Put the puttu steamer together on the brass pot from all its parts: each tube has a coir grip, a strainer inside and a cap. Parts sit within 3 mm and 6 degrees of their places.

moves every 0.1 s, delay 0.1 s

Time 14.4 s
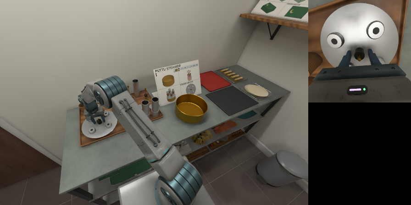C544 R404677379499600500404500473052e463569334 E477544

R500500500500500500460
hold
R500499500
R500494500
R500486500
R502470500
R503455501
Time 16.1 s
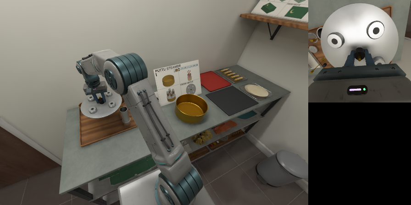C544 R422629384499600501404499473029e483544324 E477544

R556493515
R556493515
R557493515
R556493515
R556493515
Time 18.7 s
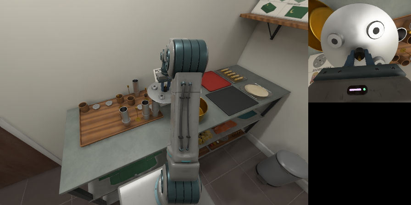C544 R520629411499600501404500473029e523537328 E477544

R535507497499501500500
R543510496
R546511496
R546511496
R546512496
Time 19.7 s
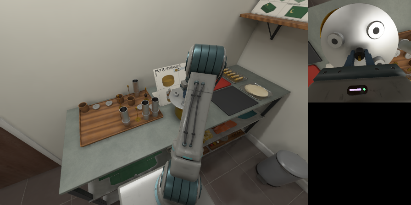C544 R559643408499600500404499474029e538542333 E477544

R521521498
R510518499
R503513499
R500509499
R500506499
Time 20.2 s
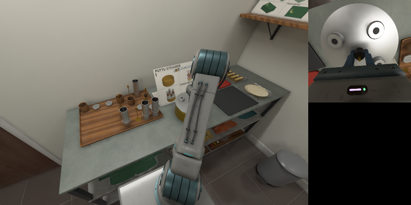C544 R569654407499600500404499474029e543547337 E477544

R500503500
hold
hold
R499500499500499500517
hold
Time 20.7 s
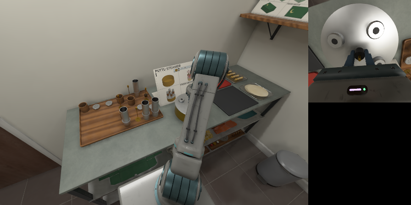C544 R569656408499600501404500474038e544548338 E477544

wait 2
R500500500
R500494500
R500487500
R498473501
R494463503
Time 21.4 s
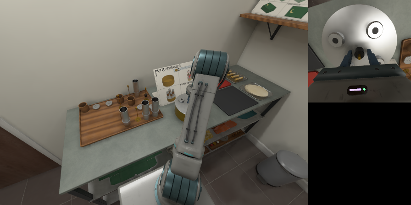C544 R569654407499600501404500473046e544547337 E477544

R482458508502500500500
R469461514503500501500
R457469519504500502500
R452476522504500502503
R450480523505500501500
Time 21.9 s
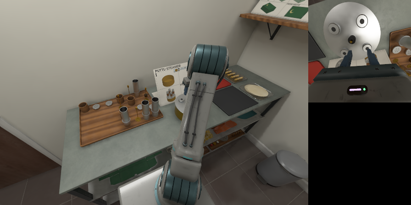C544 R558636413498600504404500473046e537541332 E477544

R450480524505500501505
R450481523505500501500
R450481524505500502505
R450482523505500502500
R450481523505500502505
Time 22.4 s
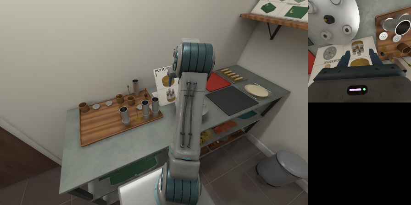C544 R533626424496599512404500473059e528540333 E477544

R450481523505500501500
R450481524505500502505
R450481524505500502500
R450481523505500502503
R449482524506500501500
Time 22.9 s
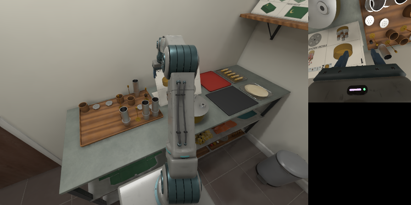C544 R508616436494598520404499473069e519544337 E477544

R449485524506500501500
R449495524505500502500
R450507523505500502500
R452520523505500502500
R454526522505500501500
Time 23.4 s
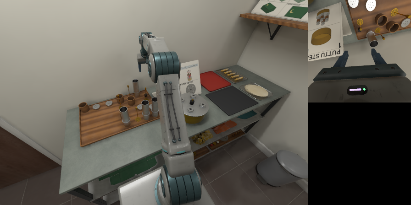C544 R480613448491595529404499473072e505555346 E477544

R459531520505500501500
R463533517504500501500
R474533512503500501500
R485531507
R494523503
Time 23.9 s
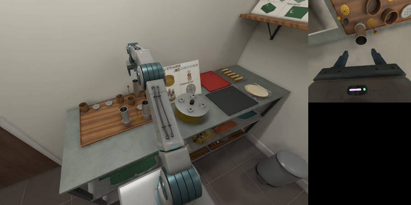C544 R463627456490593535404499474072e497566352 E477544

R498515500
R500507500
hold
hold
hold
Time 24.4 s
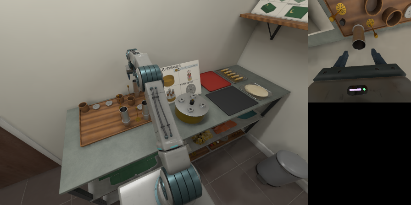C544 R462634457490593536404499474072e496568353 E477544

R500504500
R500509500
R501518500
R501524501
R501527501
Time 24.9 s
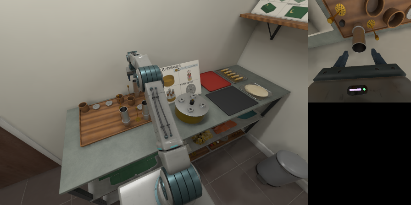C544 R462640457490593535404499474072e496569354 E477544

R500526500
R500519499
R500512500
hold
hold
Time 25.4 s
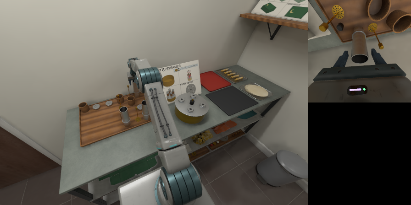C544 R462649457490593535404499474072e495572356 E477544

hold
R500500500501500500460
R500500500501500500460
R500500500500500500460
R500499500500500500490
R500496500500500500490
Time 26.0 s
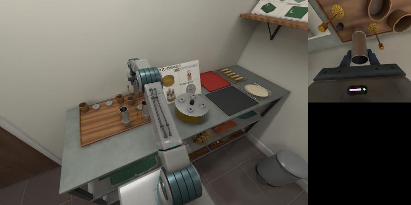C544 R462649457490593536404500474048e495572355 E477544

R500489499500500500490
R502477499
R506463498
R512452495
R519446491
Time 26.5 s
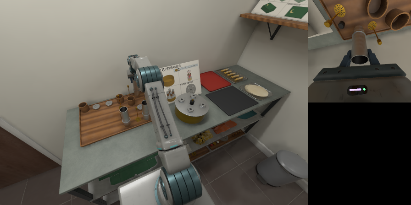C544 R463639457490593536404500474048e497566353 E477544

R524445488
R527446488
R528447488
R530448487
R532449486
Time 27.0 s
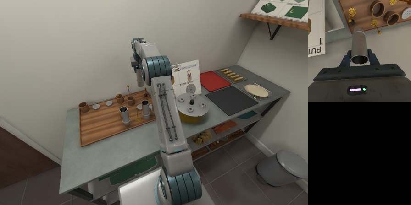C544 R474615452490593536404499473048e504554346 E477544

R533451485
R535454484
R538456483
R544466481
R550483478499500500500
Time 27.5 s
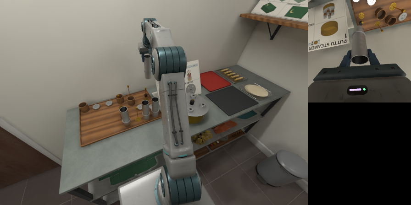C544 R491591444490593536404500473048e513544336 E477544

R554499476
R555508475
R554512475
R554513475
R554513476
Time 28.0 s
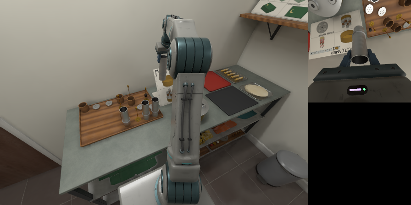C544 R520590432489593536404499473048e525533321 E477544

R555513476
R554513476
R554512475
R555512475
R555513475
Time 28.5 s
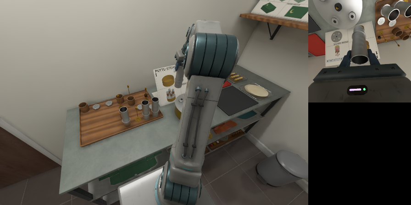C544 R544596421489593536404499473048e531530314 E477544

R554513476
R554512476
R553513476
R553514477
R545518480499500500500e520504499
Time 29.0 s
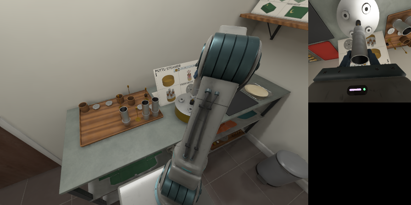C544 R571602409489593536404499473048e539530310 E477544

R534522485
R521523490
R509518496
R501511499
R499504500
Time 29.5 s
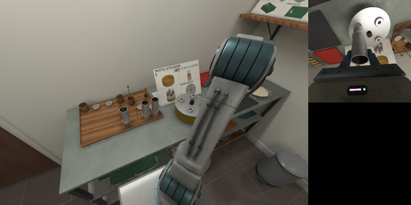C544 R587613402489593535404499473048e546532311 E477544

hold
hold
hold
hold
R500504501
R501510502
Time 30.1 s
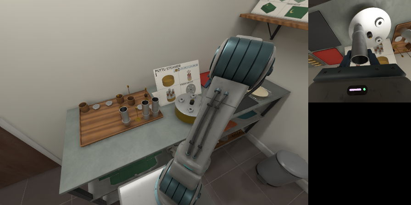C544 R587614402489593535404499473048e546532311 E477544

R501516502
R501517501
R500517499
R500516499
R500513500
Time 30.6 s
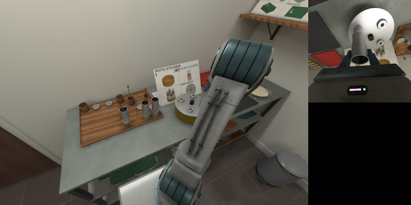C544 R587623403489593535404499473048e548534314 E477544

R500510500
R500505500
R500502499
hold
hold
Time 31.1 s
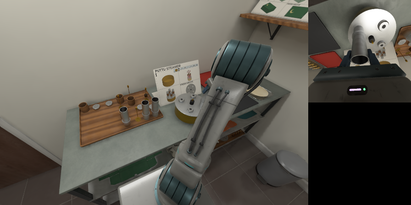C544 R587626403489593535404499473048e549534314 E477544

R500499500
R500499500500500500518
hold
hold
hold
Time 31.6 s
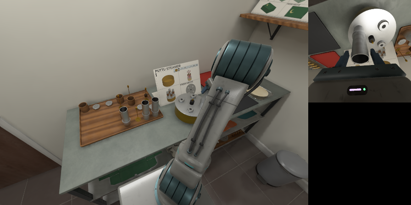C544 R587625403489593535404499473066e549534315 E477544

R500497500
R500492500
R499480500
R498468501
R488463505498500499500
R472471511497500499500
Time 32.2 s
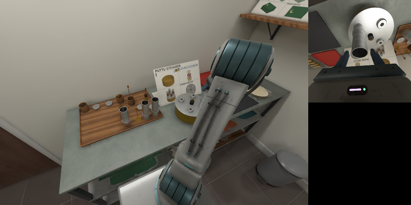C544 R587616403490593535404499473066e546532312 E477544

R456485517496500499500
R450498519495500499500
R448507519495500498493
R448512520495500498500
R448512519495500499493
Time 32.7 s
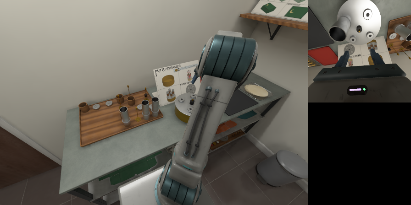C544 R567612411492595529404500473060e539532315 E477544

R448511520495500499500
R449512519495500499493
R448512520495500499500
R448512520495500499494
R448511520495500498500
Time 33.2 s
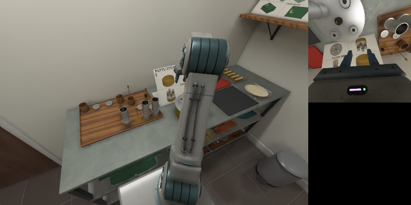C544 R541618420494598520404499474046e531535325 E477544

R448511519495500498493
R448511519495500499500
R448512520495500499500
R448512520495500499500
R448512520495500499500
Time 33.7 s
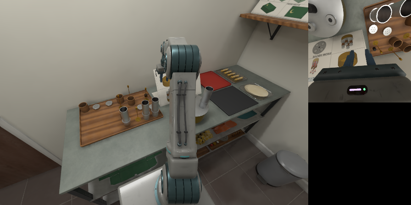C544 R512624431497599510403499474033e518547340 E477544

R449511520496500499500
R450514519496500499500
R453519518496499499500
R463524514496500499500
R478528509
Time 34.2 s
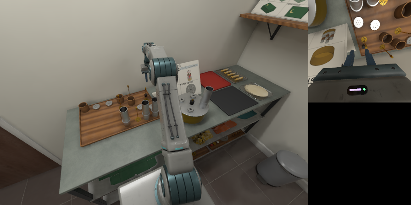C544 R490630439499600503404499474033e508561352 E477544

R491526504
R498519501
R500510500
R500504500
hold
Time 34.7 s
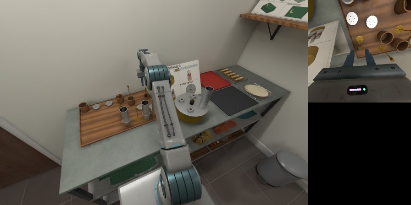C544 R484641442499600500403499474033e504569356 E477544

R500500500
hold
hold
R500504500
R499509499
R499517499
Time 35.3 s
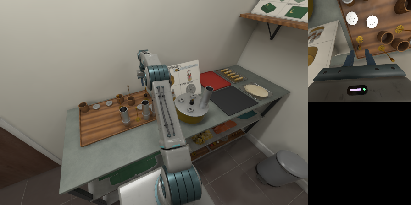C544 R484642442499600501403499474033e504569356 E477544

R499521499
R500519500
R500513500
hold
hold
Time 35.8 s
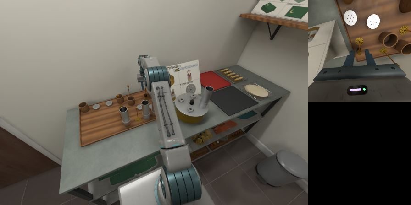C544 R483651442499600501403499474033e504571357 E477544

R501500500
R501500500500499500467
hold
hold
hold
R499496500
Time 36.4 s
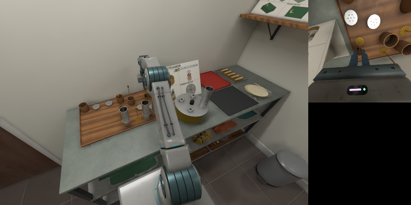C544 R484651442499600501404499473011e504571357 E477544

R500490500
R500478499
R502464499
R505452498
R511446496
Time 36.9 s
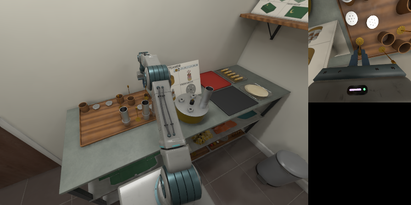C544 R484643441499600501404499473011e504568356 E477544

R516444494
R519444492
R521445491
R523445491
R527448490
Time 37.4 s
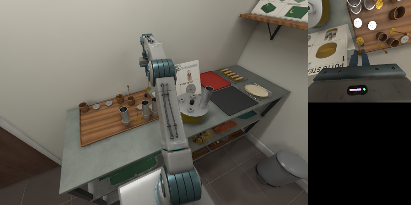C544 R493613438499600501404499473011e510558350 E477544

R532453487
R540463484
R548473481
R553482479499501500500
R555486478
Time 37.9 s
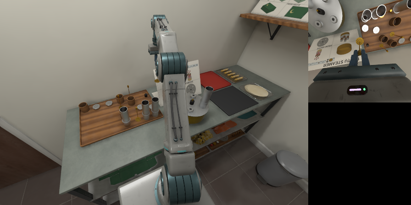C544 R512593430499600501404499473011e519548342 E477544

R554487479
R554488479500500499500
R555487479
R555487478
R555487478
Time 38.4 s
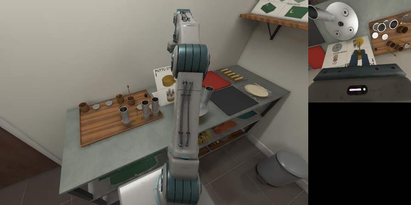C544 R536588421499600501404500474011e527541334 E477544

R554488478
R554488479
R554488479
R554487479
R552488479
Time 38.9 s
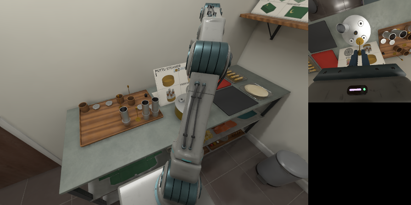C544 R564581410499600501404500474011e537538327 E477544

R549492481
R543499483
R532505488
R516508494
R503507498
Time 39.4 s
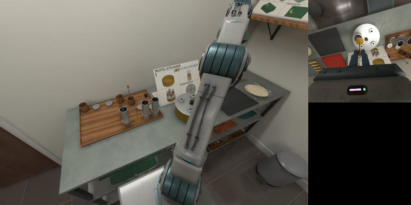C544 R587580401499600501404500474011e546539325 E477544

R499504500
hold
hold
hold
hold
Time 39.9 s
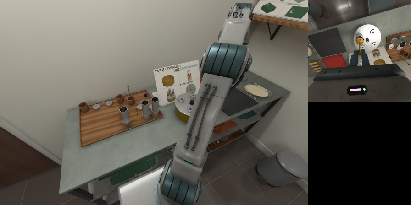C544 R587581401500600501404500474011e546538324 E477544

R500504500
R500509500
R500513500
R500515500
R500518500
R500521500
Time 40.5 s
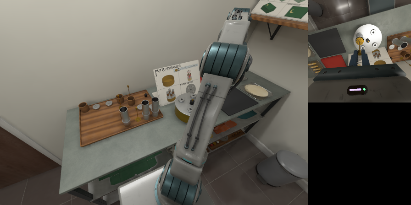C544 R587586401500600501404500474011e545538324 E477544

R500528499
R500535499
R500539500
R500540500
R500539500
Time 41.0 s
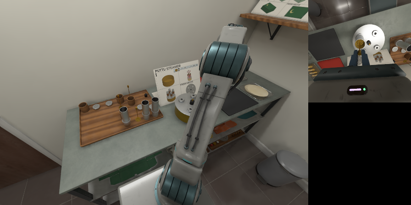C544 R588601401500600501404500474011e545537323 E477544

R500538499
R500532500
R499526499
R499517500
R500511500
